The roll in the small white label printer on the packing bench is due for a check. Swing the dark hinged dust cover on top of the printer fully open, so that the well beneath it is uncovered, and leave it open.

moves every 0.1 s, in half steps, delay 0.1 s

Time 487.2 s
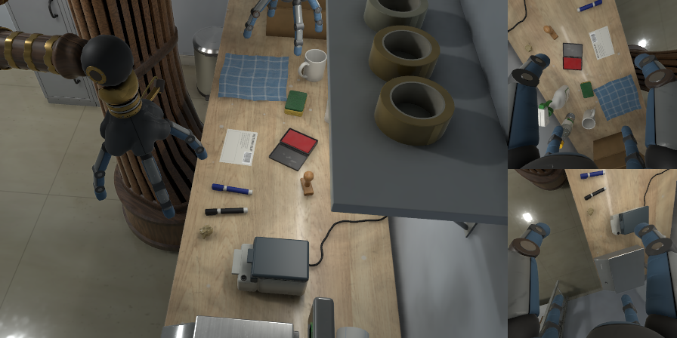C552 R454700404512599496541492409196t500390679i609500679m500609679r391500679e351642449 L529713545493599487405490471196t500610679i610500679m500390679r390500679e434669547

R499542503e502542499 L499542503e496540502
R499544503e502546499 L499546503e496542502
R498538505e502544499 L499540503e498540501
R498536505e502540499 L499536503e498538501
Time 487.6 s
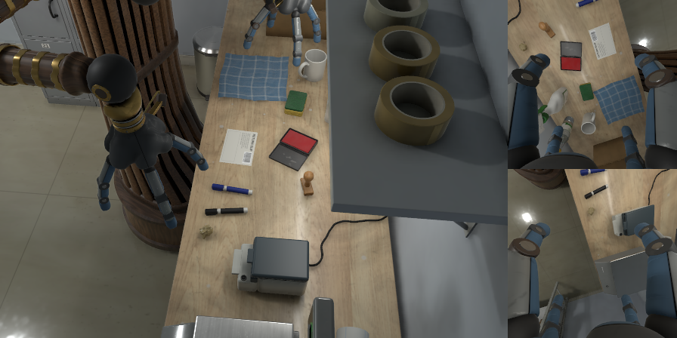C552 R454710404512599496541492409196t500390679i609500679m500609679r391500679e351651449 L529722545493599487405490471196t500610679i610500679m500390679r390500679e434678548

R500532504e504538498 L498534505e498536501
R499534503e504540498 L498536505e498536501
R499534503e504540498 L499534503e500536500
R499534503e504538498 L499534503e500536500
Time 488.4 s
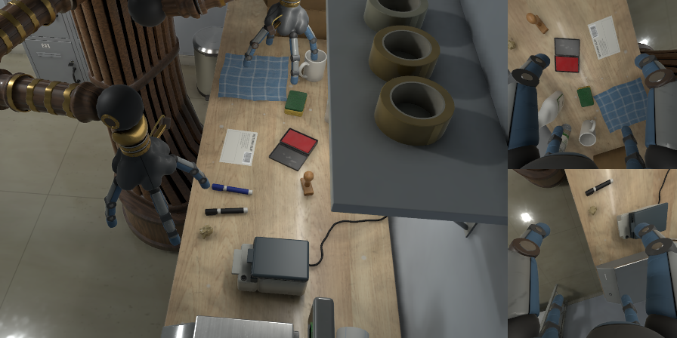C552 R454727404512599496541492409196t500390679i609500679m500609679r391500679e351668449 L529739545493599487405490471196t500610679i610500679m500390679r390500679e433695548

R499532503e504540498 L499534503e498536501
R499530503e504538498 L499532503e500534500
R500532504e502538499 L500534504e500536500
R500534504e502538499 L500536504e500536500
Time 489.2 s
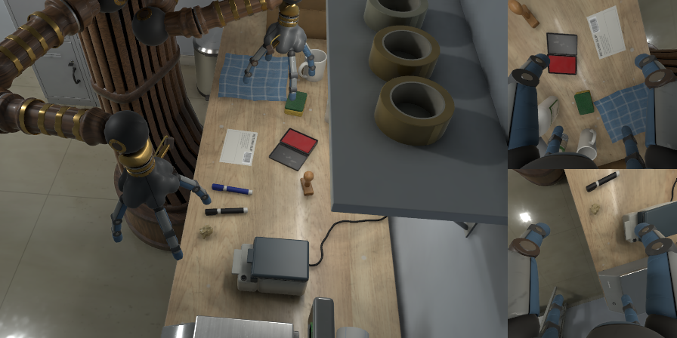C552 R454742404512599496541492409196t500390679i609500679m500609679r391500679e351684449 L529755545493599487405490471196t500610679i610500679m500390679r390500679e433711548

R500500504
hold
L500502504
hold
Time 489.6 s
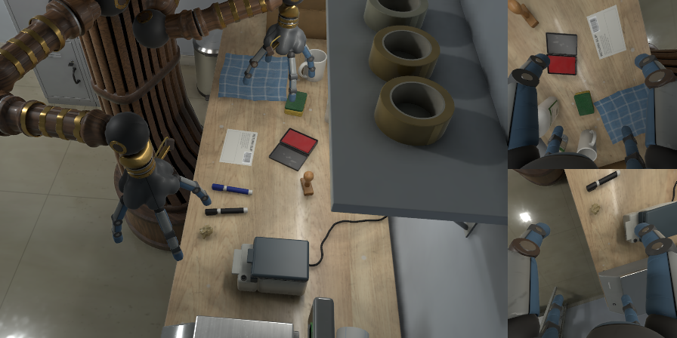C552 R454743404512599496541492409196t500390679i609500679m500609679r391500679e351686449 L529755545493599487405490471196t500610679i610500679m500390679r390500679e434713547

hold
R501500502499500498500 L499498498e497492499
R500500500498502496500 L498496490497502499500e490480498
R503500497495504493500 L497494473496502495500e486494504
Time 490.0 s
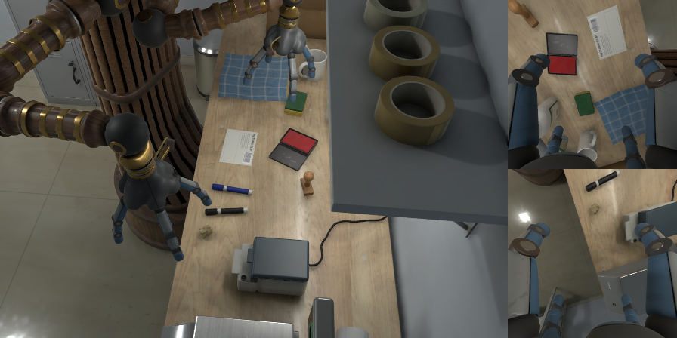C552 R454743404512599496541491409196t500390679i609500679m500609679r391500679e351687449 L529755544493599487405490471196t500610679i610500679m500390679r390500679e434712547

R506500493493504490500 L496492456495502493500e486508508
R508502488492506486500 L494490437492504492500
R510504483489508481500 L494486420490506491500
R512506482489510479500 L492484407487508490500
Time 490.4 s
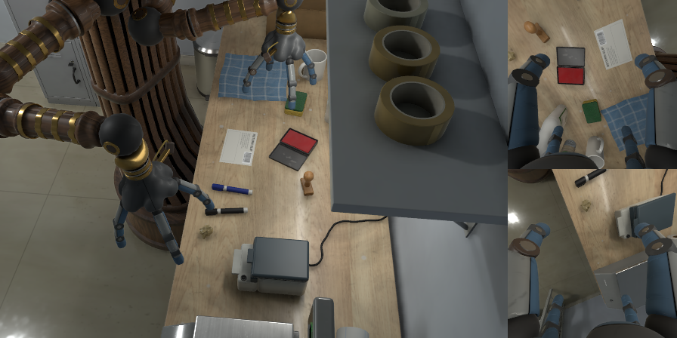C552 R456744400521597490536483408196t500390679i609500679m500609679r391500679e348690451 L528754532498599483404493474196t500610679i610500679m500390679r390500679e430712548

R514506481488510477500 L494484405486508489500e486510508
R514506481488510477500 L494484407486508489500
R513508484490510476500 L494484407488508488500
R513508484490508476500 L494482405487506486500
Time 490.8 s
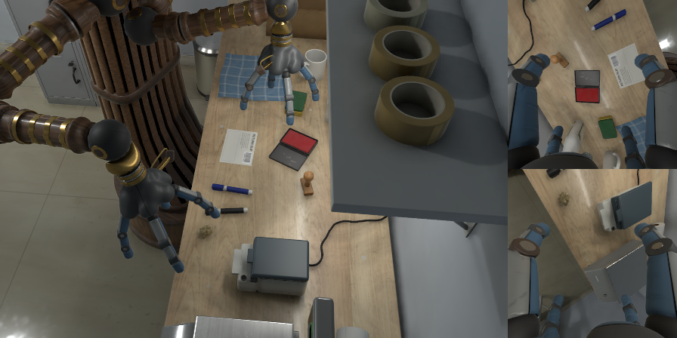C552 R459745395536591480524470408196t500390679i609500679m500609679r391500679e343699455 L527750510504597475402499480196t500610679i610500679m500390679r390500679e427712549

R512510482490508476500 L494484405485506487500
R514510481490510476500 L492484405486508489500e494494501
R514510483490510476500 L494484405487508486500e497494499
R515510485490508476500 L495486404487506486500e504508500
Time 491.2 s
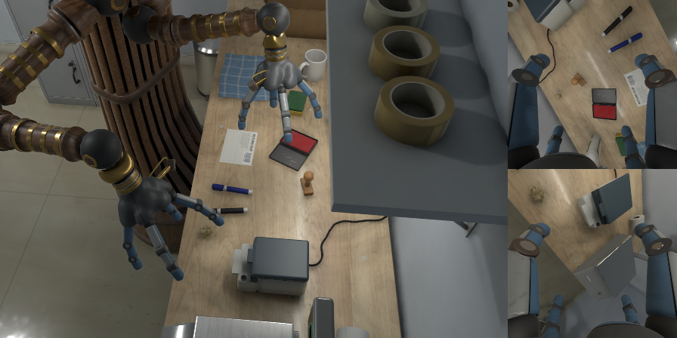C552 R463748390550582471511460409196t500390679i609500679m500609679r391500679e340711461 L526747488511594467401507485196t500610679i610500679m500390679r390500679e426711550

R513512484490508476500 L494488405485506487500e515520500
R513512485492508477500 L495490408488506488500e517518499
R514512487492506477500e512582534 L496492410488506488500e515506495
R513512485492506477500e532610543 L497494412488506488500e515502494
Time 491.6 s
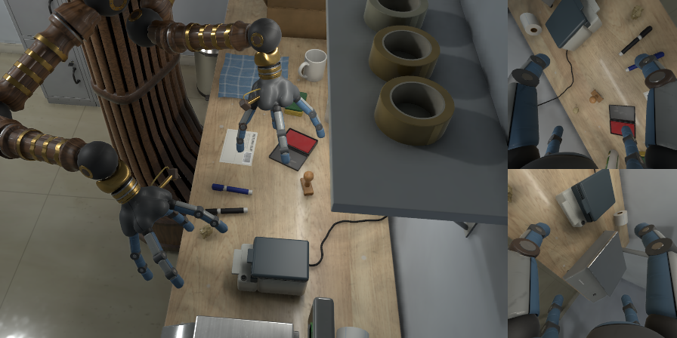C552 R467750386561570463499454411196t500390679i609500679m500609679r391500679e339724467 L525745466519590460402515489196t500610679i610500679m500390679r390500679e429713549

R514514487492506477500e547622549 L495498413488506488500e517504493
R516514487492506477500e555618550 L497500412487506486500e521504493
R516516487491506475500e558608553 L499504411489506485500
R515516489491508475500e559596555 L497508408489506485500
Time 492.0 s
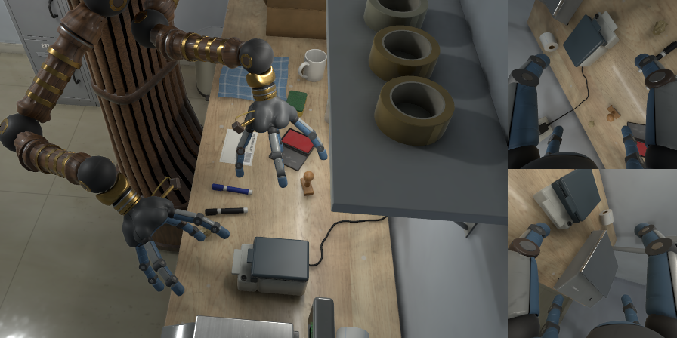C552 R471753382571556457487451414196t500390679i609500679m500609679r391500679e348748477 L525745445525585453403524491196t500610679i610500679m500390679r390500679e433713548

R516518491493508475500e561586556 L499516407487506486500
R517520493493506475500e560576553 L499526411487506486500
R515520494492504477500e555564550 L501534421490506487500
R511518495493504479500e548550545 L500538435490506487500
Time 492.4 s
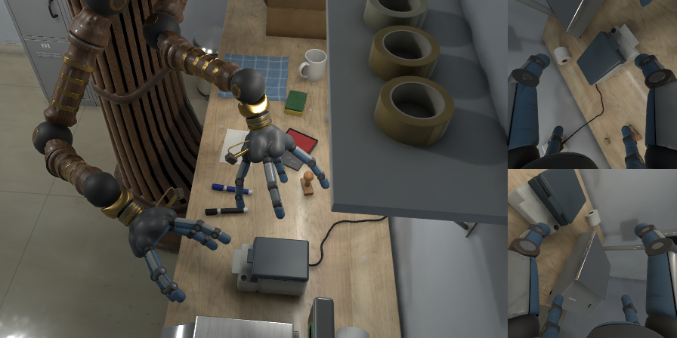C552 R475758379578540451474451417196t500390679i609500679m500609679r391500679e361768489 L524750424532579447406533493196t500610679i610500679m500390679r390500679e441714545

R508514499495504483500e539536535 L502538454491504489500
R508510503496504486500e533528525 L501534471492504492500
R503506503499502492500e527520517 L501524487
R501502502498500496500 L503514497497502497500
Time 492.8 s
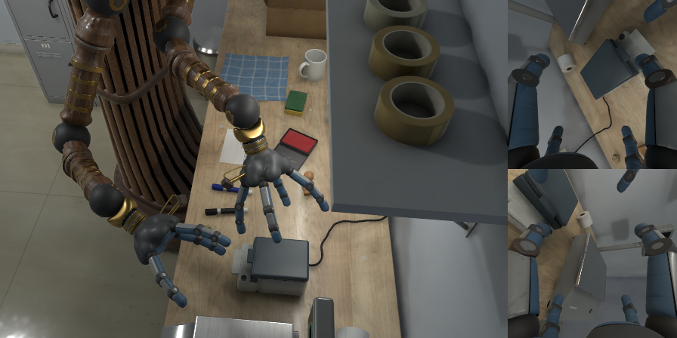C552 R477761378581529448466452419196t500390679i609500679m500609679r391500679e370777498 L525758414535574443408539495196t500610679i610500679m500390679r390500679e447717545

R502498504499500498500 L502504499
hold
hold
hold
hold
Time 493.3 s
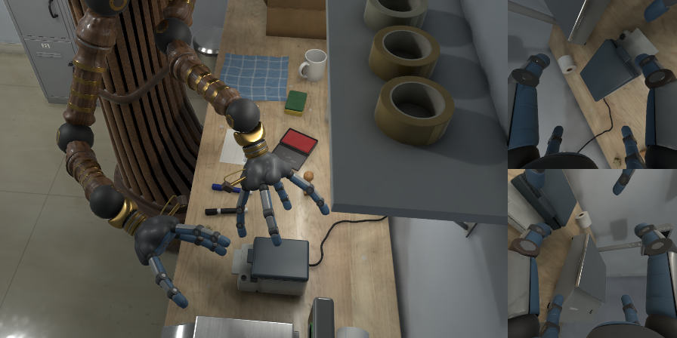C552 R477761378581528448465452420196t500390679i609500679m500609679r391500679e372778500 L525759413535573442409540495196t500610679i610500679m500390679r390500679e448718545

L500496504
R501496506 L499494507
hold
R498496505
hold
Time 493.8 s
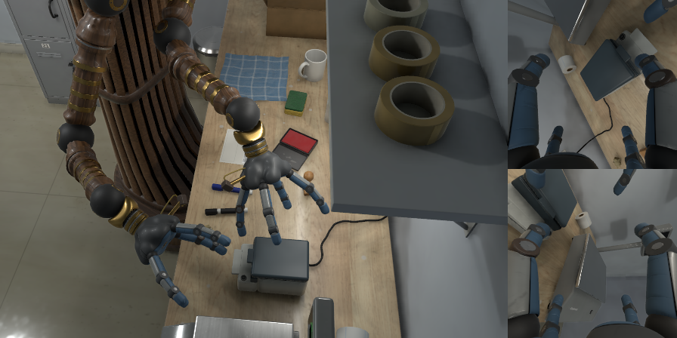C552 R477761378581528448465452420196t500390679i609500679m500609679r391500679e372778500 L525759414535573442409540495196t500610679i610500679m500390679r390500679e448718545

hold
R507504501e517506499 L503506501
R513514501e529512502 L503516497
R524526500e538516507 L504530494
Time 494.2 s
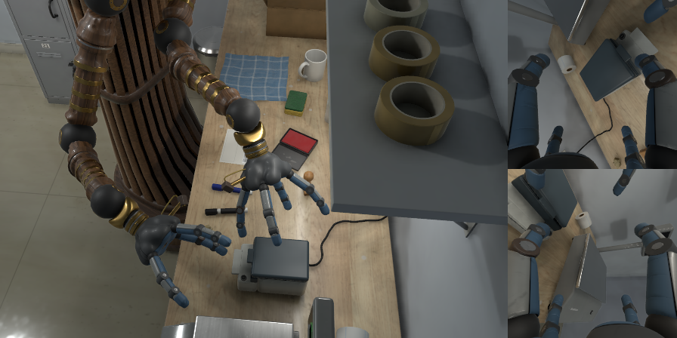C552 R478762378581528449465452419196t500390679i609500679m500609679r391500679e373779500 L525760413535573442409540495196t500610679i610500679m500390679r390500679e448718545

R530532500e548518510 L503538492
R538534501e555520511 L503542492
R540530502e553518507 L507540491
R540520502e537508499 L505532491
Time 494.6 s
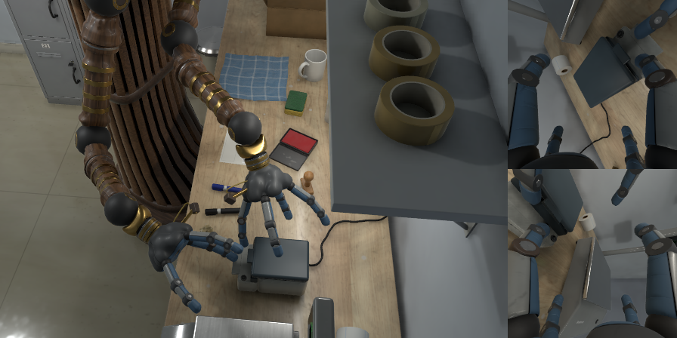C552 R485769377581528449465452419196t500390679i609500679m500609679r391500679e384783503 L527769410536573442409540494196t500610679i610500679m500390679r390500679e453720545

R538508501 L504522494
R527502501 L501516497498502496500
R519498503 L499514503499500494500
R510492502 L496518506500500491500
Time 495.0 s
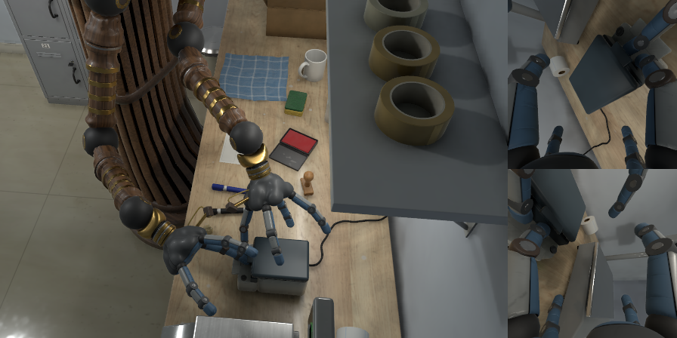C552 R493772377581528448465452419196t500390679i609500679m500609679r391500679e389784502 L527774408536573441409541495196t500609679i610500679m500390679r390500679e457721545

R505486502 L496526506503500486500
R504482500 L497534508504500483500
R504480498 L500540509505500482500t500505499
R504478498 L502544510506500480500t500507498
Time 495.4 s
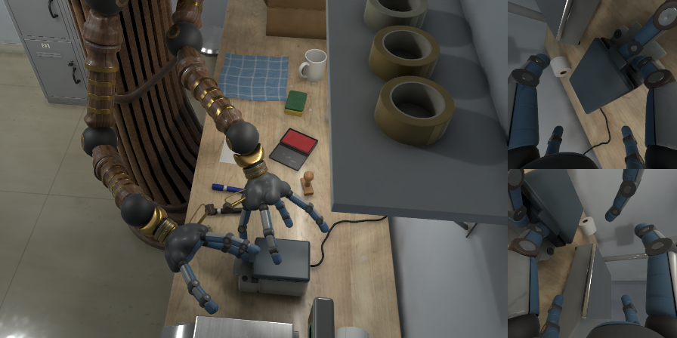C552 R494769377581528448466451420196t500389678i609500679m500609679r391500679e389783500 L526774408538571440410543494195t500604680i610500679m500390679r390500679e457722545

R506476499 L502546510t500509497
R506478499 L502548510508500477500t500510497
R506480499 L505548511509498474500t500513496
R506482498 Lt500514496
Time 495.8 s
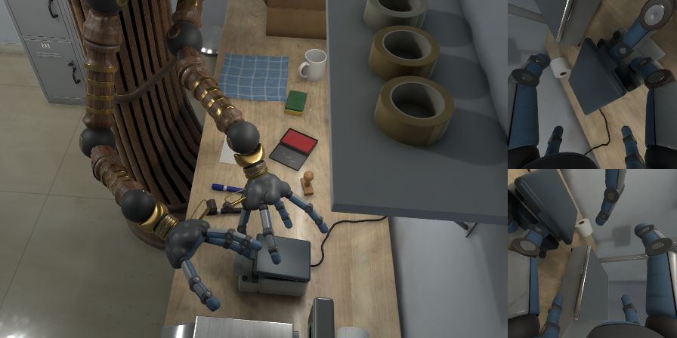C552 R495764377581528448465452420196t500390679i609500679m500609679r391500679e389782498 L526774408537570439409542494193t500603680i610500679m500390679r390500679e457723545

R506486498t500501500 Lt500515496
Lt500516495
Lt500517494
Lt500518493
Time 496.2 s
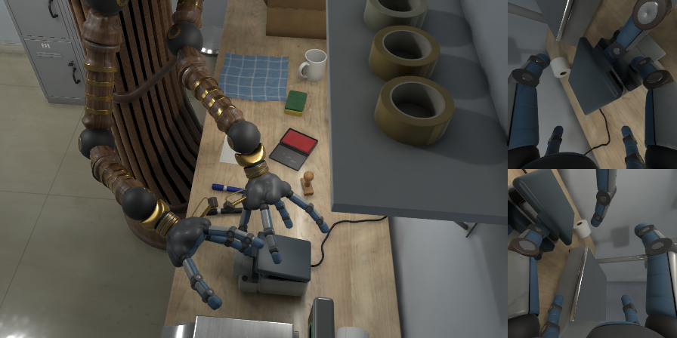C552 R496762377581528449465452420196t500390679i609500679m500609679r391500679e388781496 L526774408536571439409542494194t500604681i610500679m500390679r390500679e457723545

Lt500519493
Rt500501501 Lt500519493
Lt500520493
R501500497 Lt500520492
R500502496 Lt500520491
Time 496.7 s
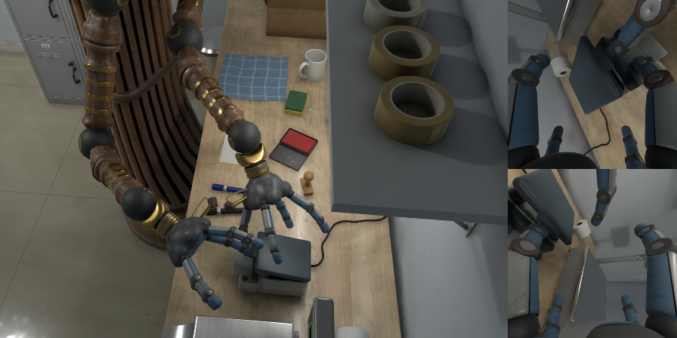C552 R496762377581528449465452420196t500390679i609500679m500609679r391500679e388781496 L527774408537570439409542494196t500606680i610500679m500390679r390500679e457722545

Lt500521490
hold
Lt500522491
Lt500522491
L496546511509500476500t500522490
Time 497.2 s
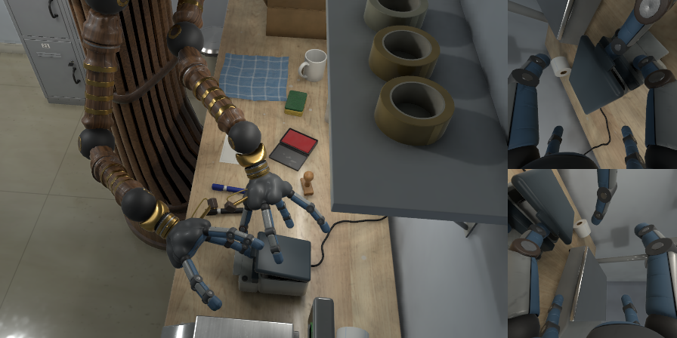C552 R496762377581528449465452419196t500390679i609500679m500609679r391500679e388781495 L527774408537570439409542493196t500607680i610500679m500390679r390500679e457723545

R503500497 L498536505510500483500t500522490
R505498496 L502522506509500490500t500523489
R506496498 L504504514506500493500
R501490502 L502482530505500496500
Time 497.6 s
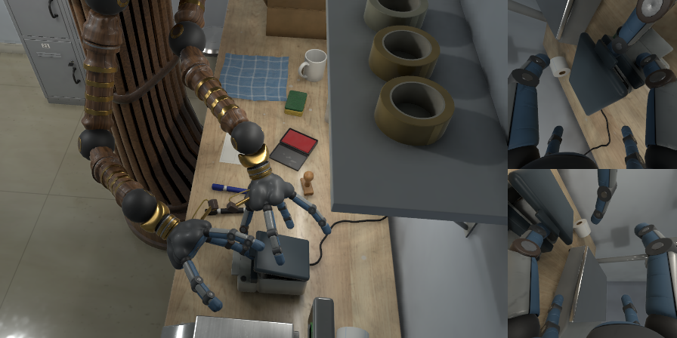C552 R496762376581528449465452419196t500391679i609500679m500609679r391500679e388781495 L528774408534572440408539494196t500616677i610500679m500390679r390500679e459721544

R501478506 L501460552t500503498
R504466509t500500499 L501446572501502493500t500486507e436518519
R510456509502502504500 L503448582t500482509e437516521
R521450504505502507500 L511450585501502497500t500484508e450516520
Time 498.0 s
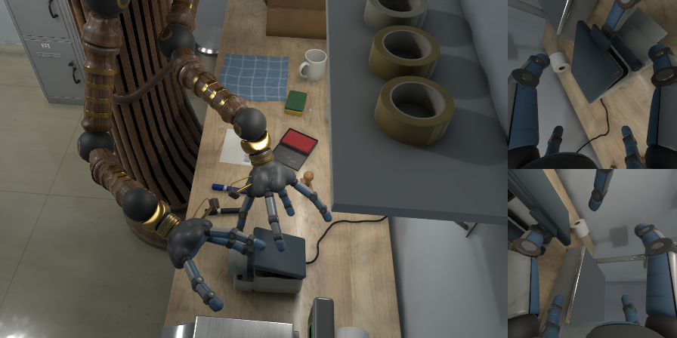C552 R497759376581528448465452420196t500391679i609500679m500609679r391500679e388780493 L528768417534573441408539496196t500626671i610500679m500390679r390500679e448724547

R532442499506502508500 L514456583502504499500e462516519
R545434498506500508500 L516462582502506499500t500496501e470512515
R557430497507500510500t500499500 L520466581502506499500
R566432497507502512500 L523468579502506499500
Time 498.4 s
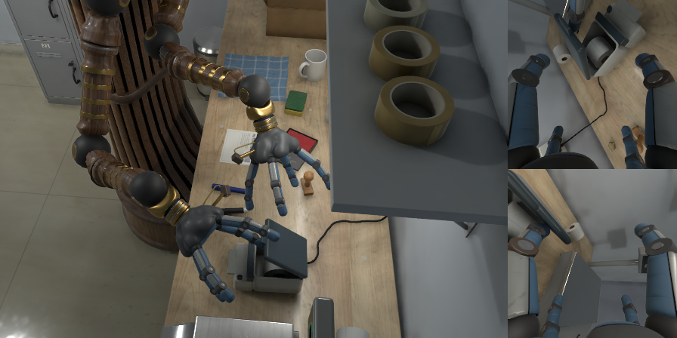C552 R504746375579534449467453418196t500391678i609500679m500609679r391500679e389772481 L531758435533573440408540499196t500610679i610500679m500390679r390500679e437728552

R577440497507502512500 L529472577500504500500
R584452498507502510500t500500501 L530476574501504502500
R585466496507502510500 L531482572503506501500e506504499
R583480496504502509500 L532488569500506500500e508504499
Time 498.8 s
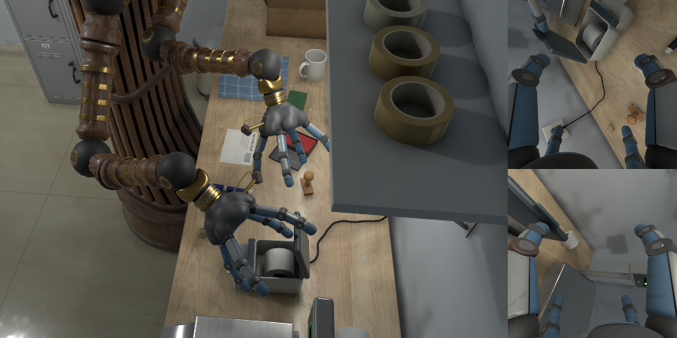C552 R521734374575544450470456415196t500390678i609500679m500609679r391500679e398757463 L536752451530573438409540503196t500609679i610500679m500390679r390500679e435732554

R573490497503502507500t500501500 L528490560500504500500
R561498500505502507500 L523492549501504502500
R544500501502502506500 L516494532
R533502501502500504500 L511496519502502499500
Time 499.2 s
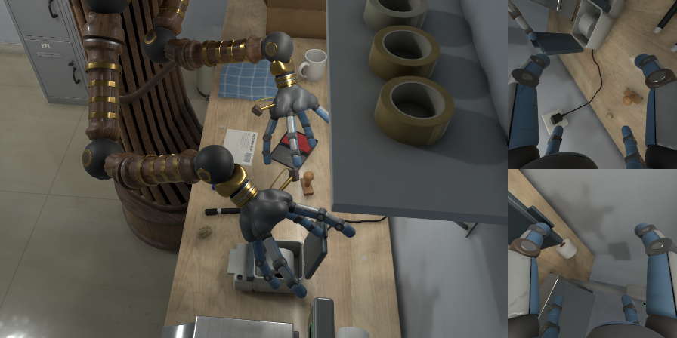C552 R537732373571552452472457414196t500390679i609500679m500609679r391500679e410747454 L543750464527573437409540506196t500609679i610500679m500390679r390500679e437734555

R520502500
R513502501 L502498504500500500500
Rt500499500
R502502504 L500500504
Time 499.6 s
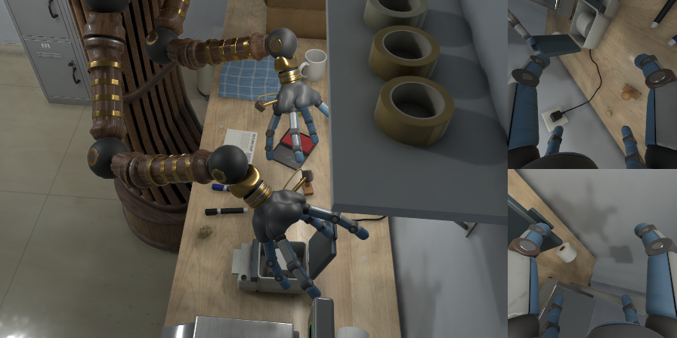C552 R543732372570553453473458413196t500391679i609500679m500609679r391500679e414744452 L544749466527573437409540508196t500609679i610500679m500390679r390500679e438734555

hold
hold
Rt500498499
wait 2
L501500502
Rt500497499
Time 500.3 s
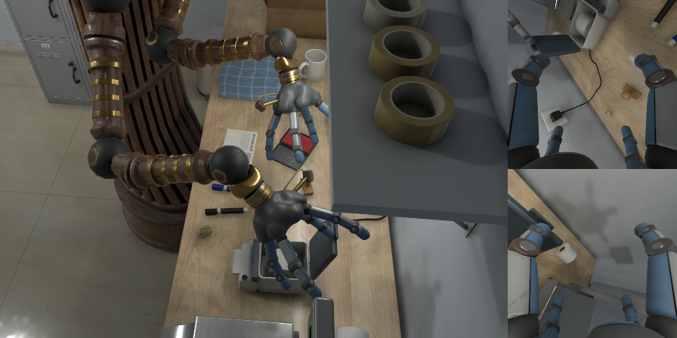C552 R543732372570553453473458413196t500391679i609500679m500609679r391500679e414744452 L544749466527573437409540508196t500609679i610500679m500390679r390500679e438734555

hold
L499498503
hold
R496500506
R487496510t500497499
R469490518
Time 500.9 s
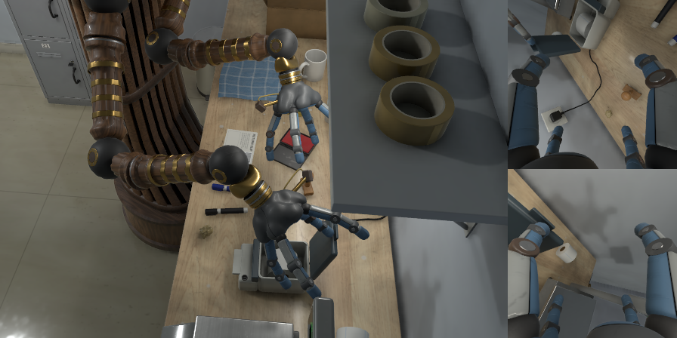C552 R542733373570553453473458413196t500389678i609500679m500609679r391500679e414744452 L544750466527573437409540508196t500609679i610500679m500390679r390500679e438734555

R448482527t500501500
R432478534e461524517
R425476537t500502501
R423476538
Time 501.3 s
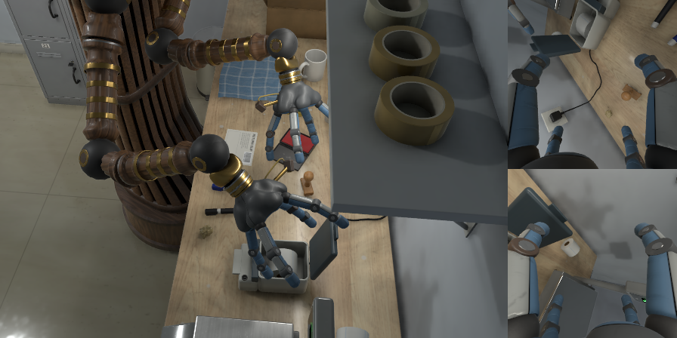C552 R530729378570553452472458414196t500389678i609500679m500609679r391500679e406748455 L544750466527573437409540508196t500609679i610500679m500390679r390500679e438734555

R423478538
R430480535
R439482531
R456486524
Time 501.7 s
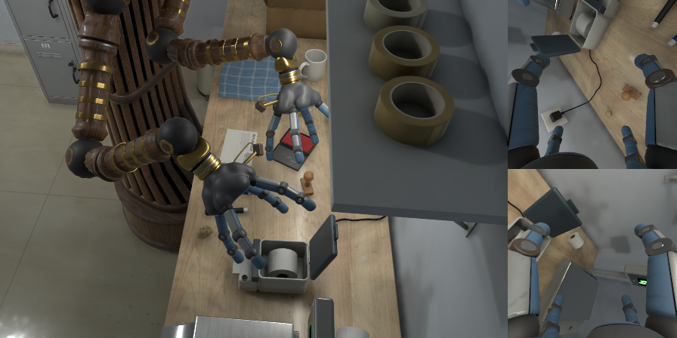C552 R514725385570553452472457414196t500390679i609500679m500609679r391500679e396753459 L544750466527573437409540508196t500609679i610500679m500390679r390500679e438734555

R472490516
R487494510
hold
hold
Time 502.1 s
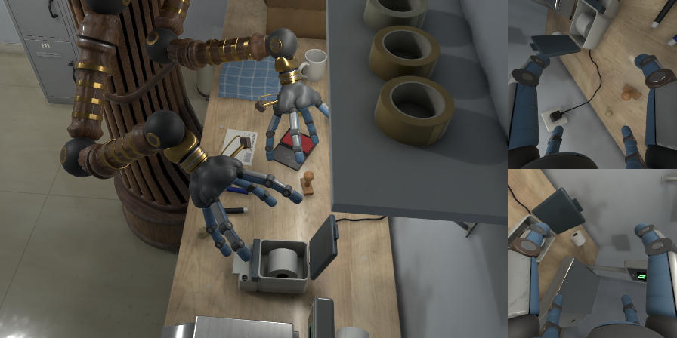C552 R509724388570553452473458414196t500390679i609500679m500609679r391500679e391754461 L544750466527573437409540508196t500609679i610500679m500390679r390500679e438734555

hold
hold
R498496505
R499494507
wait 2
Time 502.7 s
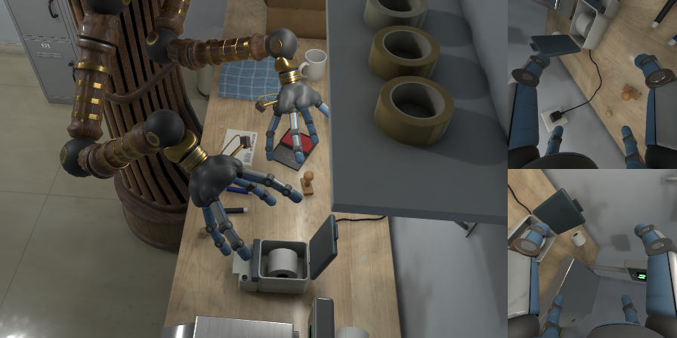C552 R509723388570553452473458414196t500390679i609500679m500609679r391500679e391754461 L544750466527573437409540508196t500609679i610500679m500390679r390500679e438734555

hold
hold
hold
hold
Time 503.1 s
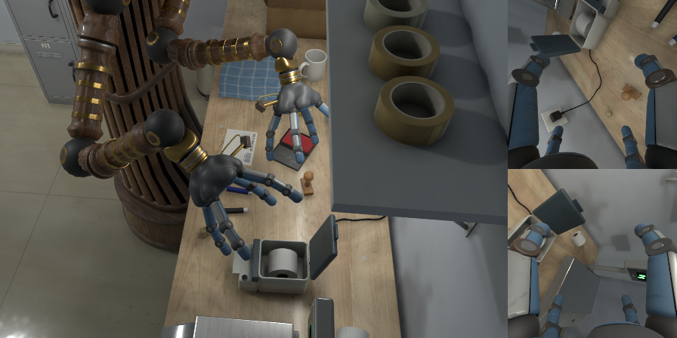C552 R509723388570553452473458414196t500390679i609500679m500609679r391500679e391754461 L544750466527573437409540508196t500609679i610500679m500390679r390500679e438734555

hold
hold
hold
hold
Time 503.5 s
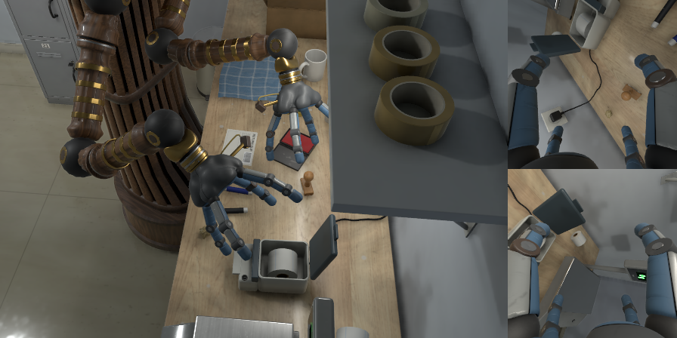C552 R509723388570553452473458414196t500390679i609500679m500609679r391500679e391754461 L544750466527573437409540508196t500609679i610500679m500390679r390500679e438734555

done
